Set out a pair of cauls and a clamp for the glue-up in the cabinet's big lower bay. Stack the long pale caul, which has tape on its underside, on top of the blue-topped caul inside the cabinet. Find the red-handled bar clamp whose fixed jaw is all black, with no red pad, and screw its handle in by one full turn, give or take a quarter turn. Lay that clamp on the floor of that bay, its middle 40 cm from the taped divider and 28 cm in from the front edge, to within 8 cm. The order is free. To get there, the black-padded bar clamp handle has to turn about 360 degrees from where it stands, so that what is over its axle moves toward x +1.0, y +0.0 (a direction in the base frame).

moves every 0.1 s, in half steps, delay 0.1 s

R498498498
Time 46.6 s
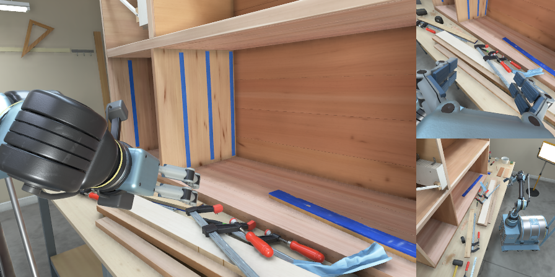C512 R481544373522551583596505472120

R489502508496498503500
R475508529491492508494
R457516551484486513500
R446522568479482518496
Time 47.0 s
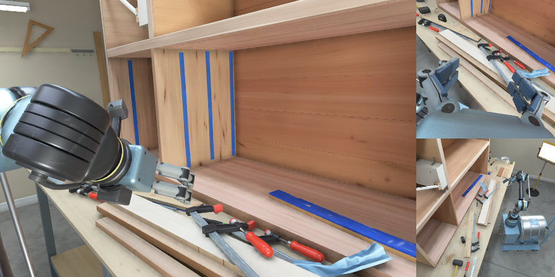C512 R477546379515557581597508477114

R441522573477480519500
R444520570477480517500
R445518564478480514497
R450516559480478510500
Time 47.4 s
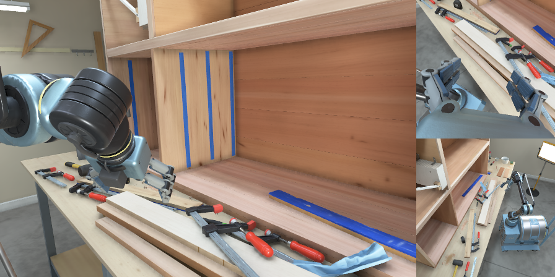C512 R465551395495571570598518489108

R455514553481478506500
R457512549482478503497
R460514546482476501500
R462512546484476499497
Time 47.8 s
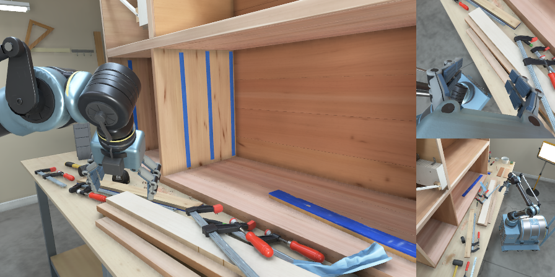C512 R457554406483579559598521500105

R464512544485476499500
R465512541485476497500
R468510543485476497497
R466510543487476494500
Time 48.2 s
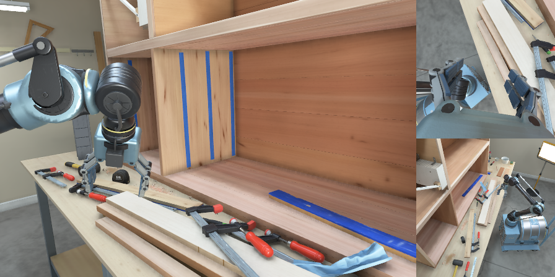C512 R449557416475586544597520515100

R466510545489476494500
R466510545488476492497
R466510545490476492500
R466510545490476490500
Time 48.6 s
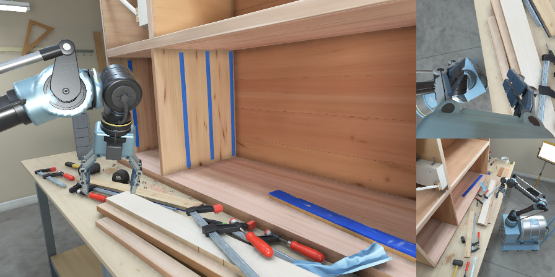C512 R441560428473592528593517532096

R466510547490476490497
R465512550491476487500
R463512552493474487500
R462512554493474487496
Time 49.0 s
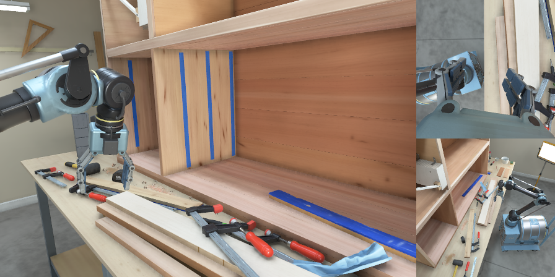C512 R435563437477596517588513546093

R460514559495476485500
R457514559497478482497
R455514562500478482500
R454516568502478481500
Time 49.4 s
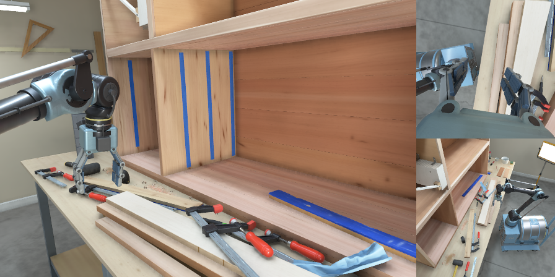C512 R426566449487599509580505560086

R451516571504480481496
R446518578506480478500
R443520582508480476496
R440522589512482475500
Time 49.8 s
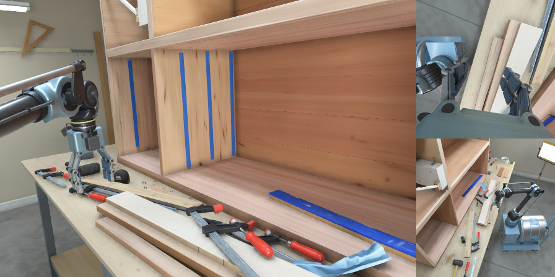C512 R415571467504599511568489573077

R436522592514484477496
R435522594518486478500
R436522592521488480497
R436522592523490481500
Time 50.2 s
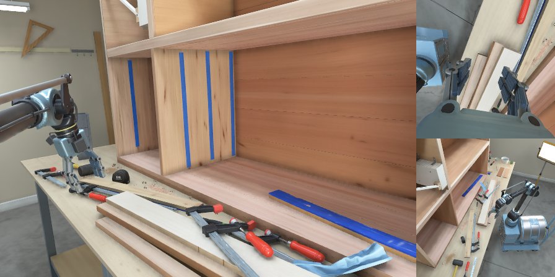C512 R402576487520595524556469577070

R436522592523492483496
R434522592526494485500
R434524592526494487496
R439526593526494487500
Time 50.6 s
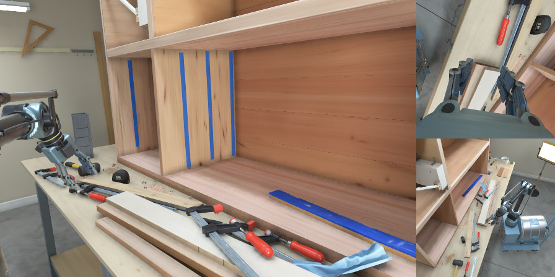C512 R388581506530586541547450572062

R447532594526494489495
R473546583519496492500
R499560567509498496497
R513556548
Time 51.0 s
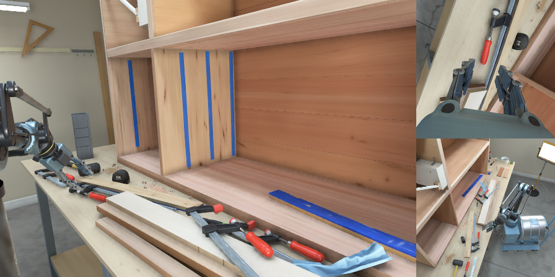C512 R382590524534578552542438566054

R514542532502500500500
R511522514
hold
hold
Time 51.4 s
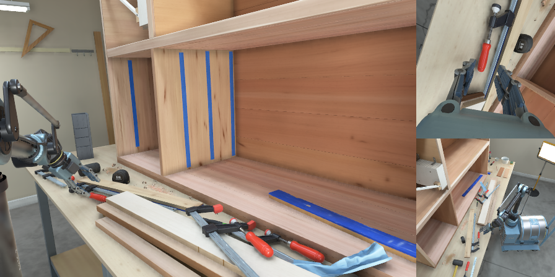C512 R385596528534578553542437566054

hold
R498498498
hold
R495496497
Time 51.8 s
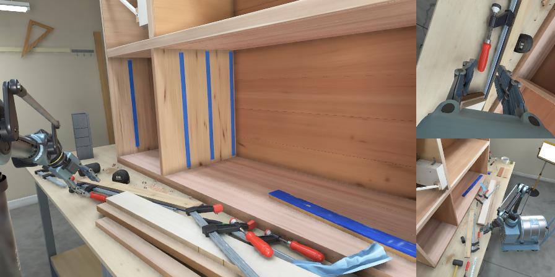C512 R385596528534578553542437566054

hold
hold
hold
R507514505500500500488
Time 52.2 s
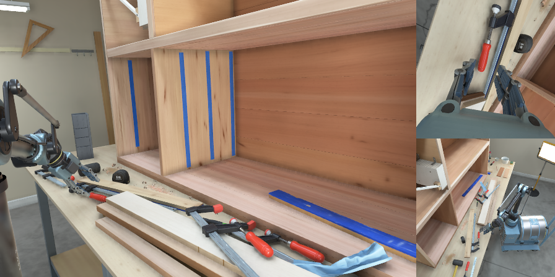C512 R384596528534578553542437566054

R514530511500500500484
R518538517
R516536517500502500500
R514530518
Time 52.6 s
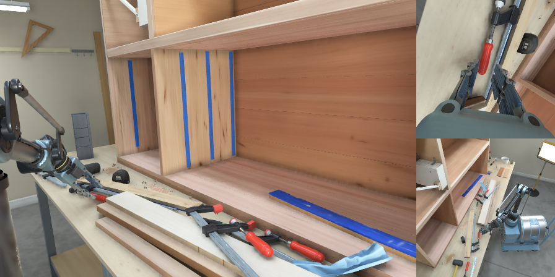C512 R388603531534578553542437566038

R509524515
R506512509
R500502502
hold
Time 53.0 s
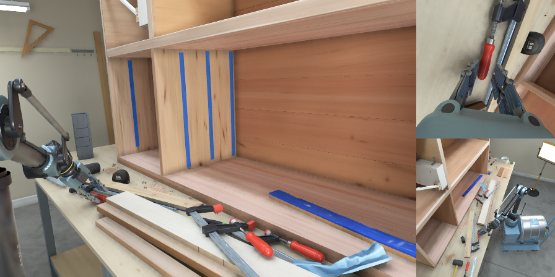C512 R390607534534578553542437565038

hold
hold
R500500500
R500502502
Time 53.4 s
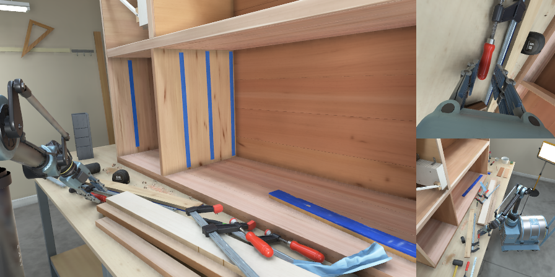C512 R390607534534578553542437565038

R500504502
R500502502
R502502502
R502504502
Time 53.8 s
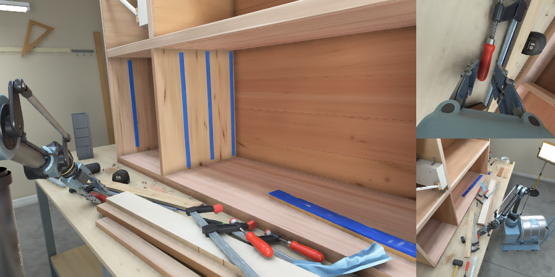C512 R390609535534578553542437565038

R500504502
R500498498
R498498498
hold
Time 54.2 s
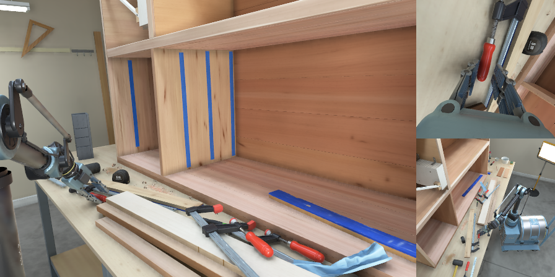C512 R391609535534578552542437565038

hold
hold
hold
R498498498500500500493
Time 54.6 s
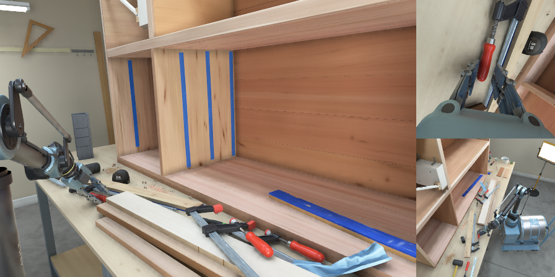C512 R391609535534578552542437565038

R500500500
R501502504
R503500506
R503500506502500500484
